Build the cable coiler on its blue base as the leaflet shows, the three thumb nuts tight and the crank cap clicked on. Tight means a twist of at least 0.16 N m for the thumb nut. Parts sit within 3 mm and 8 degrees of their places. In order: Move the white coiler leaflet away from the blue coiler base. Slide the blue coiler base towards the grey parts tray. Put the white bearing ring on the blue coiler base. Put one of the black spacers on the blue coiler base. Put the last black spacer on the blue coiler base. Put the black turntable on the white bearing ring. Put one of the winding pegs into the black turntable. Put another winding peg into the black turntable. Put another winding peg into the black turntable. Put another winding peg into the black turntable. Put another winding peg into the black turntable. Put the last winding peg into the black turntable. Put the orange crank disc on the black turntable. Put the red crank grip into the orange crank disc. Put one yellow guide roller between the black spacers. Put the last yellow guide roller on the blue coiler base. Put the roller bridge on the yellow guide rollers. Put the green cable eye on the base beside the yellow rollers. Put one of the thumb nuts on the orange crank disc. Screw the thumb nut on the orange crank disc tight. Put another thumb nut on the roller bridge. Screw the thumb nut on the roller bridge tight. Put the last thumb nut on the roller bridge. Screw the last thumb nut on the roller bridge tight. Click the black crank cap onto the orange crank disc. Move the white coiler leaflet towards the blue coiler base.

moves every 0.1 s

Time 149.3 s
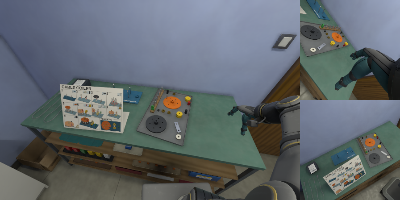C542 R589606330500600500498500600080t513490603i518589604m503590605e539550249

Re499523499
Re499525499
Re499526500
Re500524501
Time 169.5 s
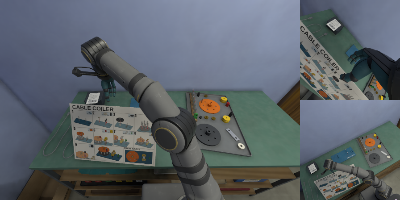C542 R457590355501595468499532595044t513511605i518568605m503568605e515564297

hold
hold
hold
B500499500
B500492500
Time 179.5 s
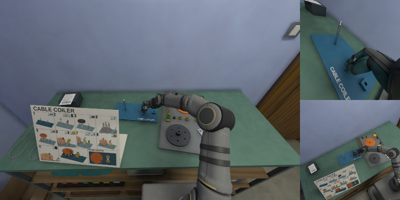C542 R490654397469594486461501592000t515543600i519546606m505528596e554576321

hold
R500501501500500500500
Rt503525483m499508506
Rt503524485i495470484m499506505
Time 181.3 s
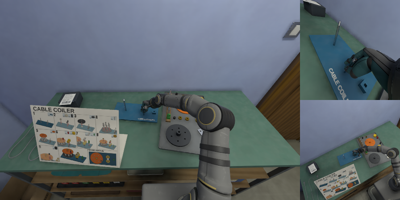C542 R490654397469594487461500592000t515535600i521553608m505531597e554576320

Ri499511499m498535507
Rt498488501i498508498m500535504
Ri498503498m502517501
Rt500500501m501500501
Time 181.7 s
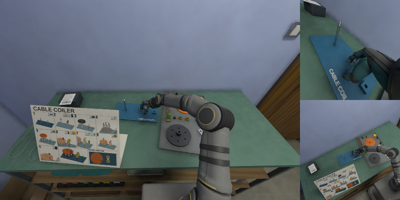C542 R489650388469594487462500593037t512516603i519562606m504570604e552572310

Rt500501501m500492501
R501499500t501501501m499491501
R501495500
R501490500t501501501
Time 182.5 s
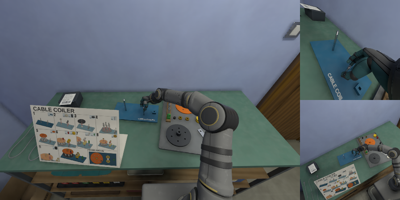C542 R490645397469594487461500592030t512517605i517560606m503560605e554573317

R501451500
R500461499
R501475499
hold
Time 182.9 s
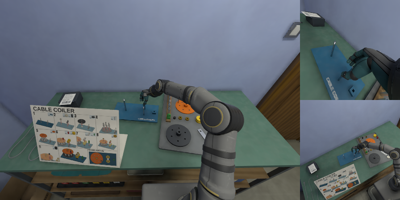C542 R490632397469594487461500592030t512518605i517560606m503560605e553568314

hold
hold
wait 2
Rt500499500i500502500m500499500
Rt500493501i499510501m501492495
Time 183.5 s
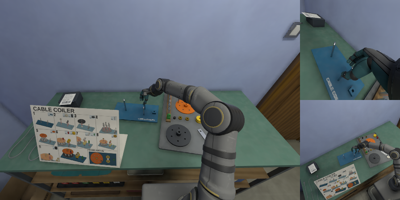C542 R490631397469594487461500592030t512517605i517561606m503560605e553568313

Rt500483501i498520501m501482481
Rt500476499i496524498m502478466
Rt500478498i496519497m501486465
hold
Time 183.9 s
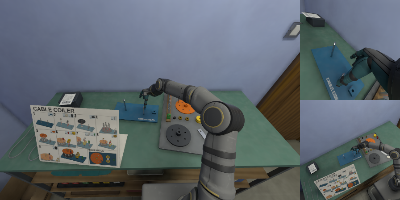C542 R490631397469594487461500592056t512493604i513587604m505537569e553568313

hold
Rm500499496
hold
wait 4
R503496501500499500500t500509501i500491501
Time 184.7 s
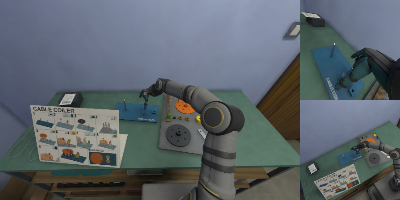C542 R490631397469594487461500592060t512490603i513589604m505536562e553568313

R508492501500498500500t500515501i500486501
R521490501500497500500t500515501i500485501
R536491500500497500500t500512500i500488500
R551494496500497500500t501511500i501489500m500500499
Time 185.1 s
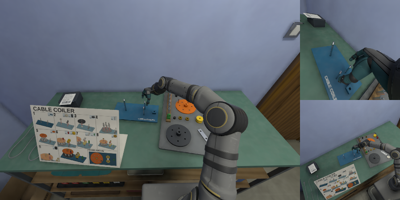C542 R494624388469594487460500592037t512505604i513573605m505536562e554563302

R561499492500497500500t500503500i500498500m500501500
R567504487500497500500t500509500i500492500
R568507482500497500500t500499500i500502500m500500501
R568510478t500499500e540502475
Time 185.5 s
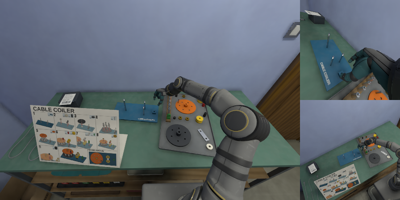C542 R512629395470594486457500590026t513512605i513566605m505537562e567567307

R567512475499497500500i500504500
R566513472
R564514469499497500500
R562515466
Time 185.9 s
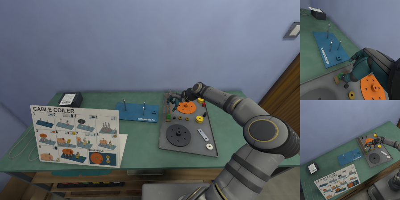C542 R535633387470594485454500589030t513510604i513569605m505537563e579568298

R561516464500498500500
R560516462500498500500
R558517460
R557517459499498500500
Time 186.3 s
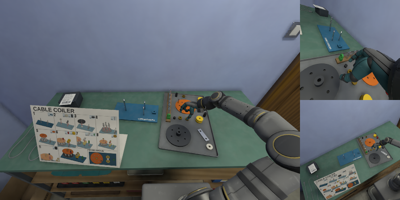C542 R554638376470594485452499588030t513510604i513569605m505537563e588569288

R555517457499498500500
R554518456499497500500
R552518454
R551519453499497500500
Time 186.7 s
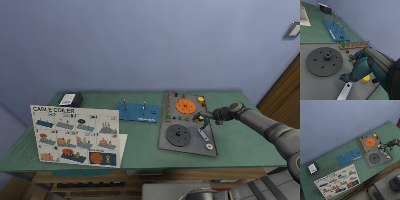C542 R571644363471594484450500587030t513510604i513569605m505537563e593572277

R549520453
R544520456500497500500
R537520461
R526518471500497500500
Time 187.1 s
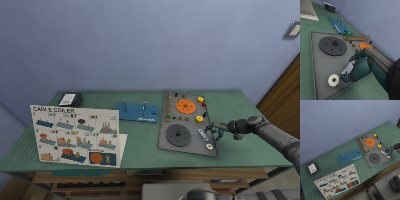C542 R586650349471594483448499586030t513510604i513569605m505537563e596575267

R517515481
R509510490
hold
hold
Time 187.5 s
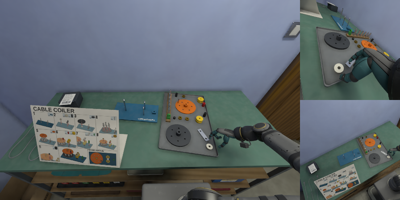C542 R590654344471594482447499585030t513510604i513569605m505537563e598577265

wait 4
R499500500
hold
hold
hold
R498502501
R496505500
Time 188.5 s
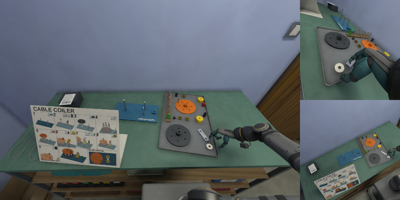C542 R590654344471594482447500585030t513510604i513569605m505537563e598577265

R491511499
R488516499499500500500e504506499
R487520499
R488522499
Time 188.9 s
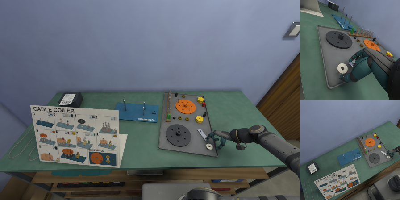C542 R588657343471594482447500585030t513510604i513569605m505537563e599579265

R492519499
R495514500
R498508500
hold
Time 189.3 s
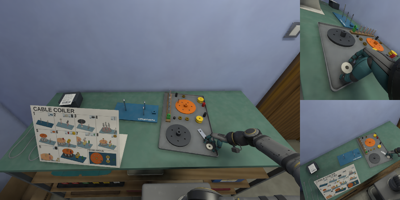C542 R585663343471594481447500584030t513510604i513569605m505537563e600581265

R500502500
hold
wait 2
Rt500506500i500495500
hold
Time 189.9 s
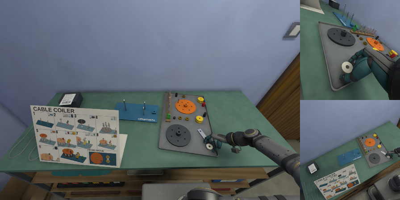C542 R585664343471594481447500585029t513510605i513568605m505537563e600581265

Ri500495500
Rt500505500i500495500
Ri500495500
Rt500504500i500495500
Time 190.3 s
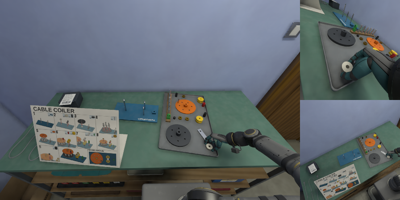C542 R585664343471594481447500585021t513516605i513562605m505536563e600581265

Rt500504500i500495500
Rt500501500i500499500
Rt499505499i500495499m500500499
Rt500509498i501491498m500500497
Rt500511498i501490498
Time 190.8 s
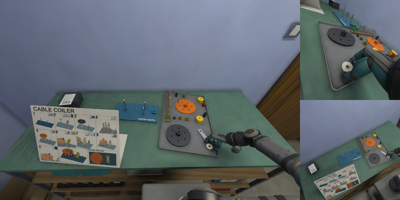C542 R585664343471594481447500585018t513517605i513560605m505536562e600581265

Rm500500497
R500497501t500512498i501489498m500500497
R500491501t500508499i500493499
R494484506t500505499i500495499m500500497
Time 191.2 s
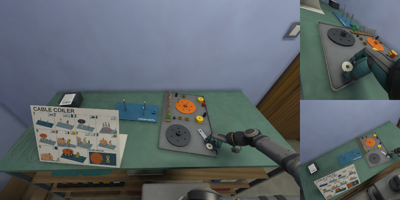C542 R585663343471594481447500585017t512518605i513560605m505537558e600581265

R485477515500501500500t501504499
R472474527500502500500
R460473537500503500500t501505499
R451474543
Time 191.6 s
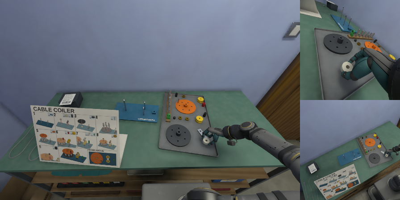C542 R578656349471594482448501585017t513518604i513559605m505537556e597576269

R445475545500503500500
R442477544500503501500t501506499
R440478542500503501500
R438479541501504500500t501507499i501494499
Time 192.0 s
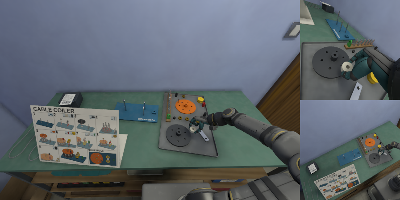C542 R561648362470594482450501587017t513518604i513559605m505537556e592571279

R437479540501504500500t501508499i501493499m500501499
R435480538501504500500t500509498i501492498m500501498
R435480536501504500500t500510498i501490498
R434481535501504500500i501489497m500500498
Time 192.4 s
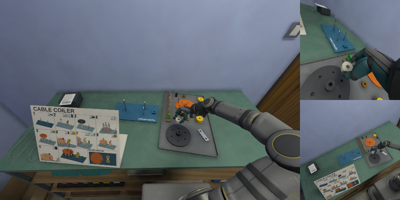C542 R541642374470594483454501589016t513519604i513559605m505537554e584567290

R433481534501504500500t501510498
R432482533500504501500
R431482531500504501500
R431483530501505501500
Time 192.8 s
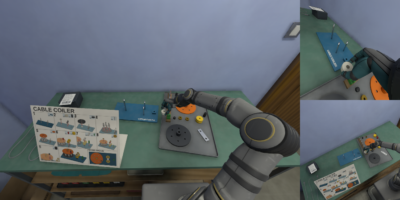C542 R520637384469594484458501591016t513519604i512558605m505537553e572564300

R431483529501505500500
R431484529501506500500
R430485529501506500500
R430487528501507500500
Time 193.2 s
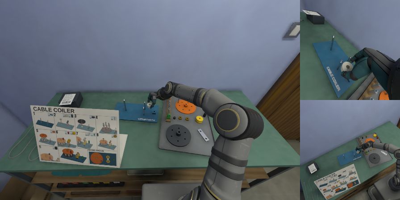C542 R501632392468594486462501593016t513519604i512558605m505537553e557564308

R429489528501507500500
R429491527501508500500
R429494528501509500500
R433498527501511500500
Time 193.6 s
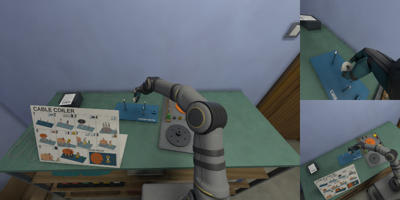C542 R475625392467594489471501596016t513519604i512558605m505537553e538565305

R440503525501513500500
R453507520501513500500
R470509513501511500500
R485508507501508500500
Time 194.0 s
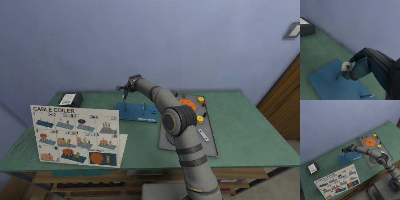C542 R459626398466594494484501599016t513519604i512558605m505537553e523574309

R495504504501505500500
Rt500507499i501493499
Rt500504499i501496499m500500501
R501500500m500500502
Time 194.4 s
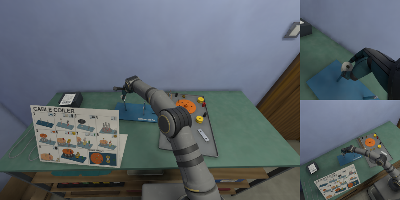C542 R457627399466594496488500599017t513519604i512559605m505537553e521575310

hold
Rm500500502
hold
hold
R503500499
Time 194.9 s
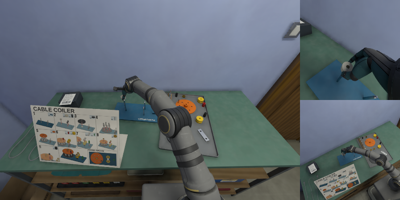C542 R457627399466594496488500599017t513518604i513559605m505537556e521575309

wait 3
R501499500
hold
hold
R501500500500500499500
R500500500501500498500
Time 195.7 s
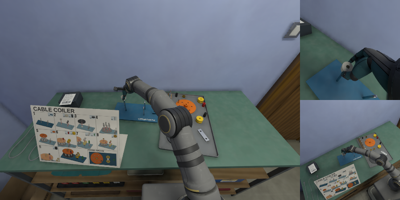C542 R457627399466594496488500599017t513518604i513559605m505537556e521575309

R500501500
R500502500
R501502500
R501503500
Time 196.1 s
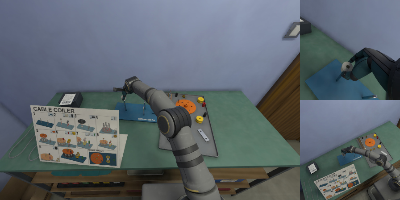C542 R457628399467594497488499599017t513518604i513559605m505537556e520575309

R501503500
R501504500
R501505500
R501506500
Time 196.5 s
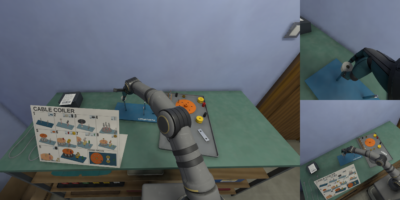C542 R457629399467594497488499599017t513518604i513559605m505537556e520575309

R501505500
hold
R501501500
hold
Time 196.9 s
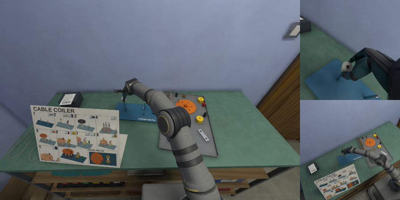C542 R457631399467594497488499599017t513518604i513559605m505537556e520575309

R501500500
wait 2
R501502500
R501506500
R501514500
